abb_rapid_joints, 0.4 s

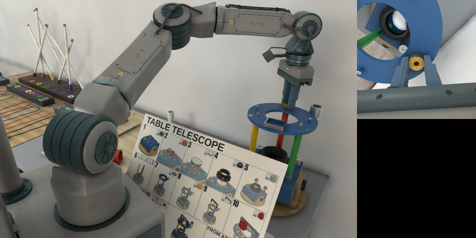R joints -26 61 -77 74 59 87 167, 657 -98 291, 1 0 -100, 50 87 1, 23. Torso joints 581. Base. Camera -87 -481 619, 56 69 -45, 78 -63 1
MoveAbsJ [-26.4,60.6,-77.3,73.6,58.8,87.2,166.8], vmax, fine, tool0;
g_MoveTo 23.2;
Set_torso [581.3];
Set_base [0.0,0.0,0.0];

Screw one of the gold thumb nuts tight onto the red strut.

MoveAbsJ [-26.2,59.5,-75.4,73.5,56.8,86.0,149.0], vmax, fine, tool0;
g_MoveTo 34.2;
Set_base [-0.1,0.0,0.0];
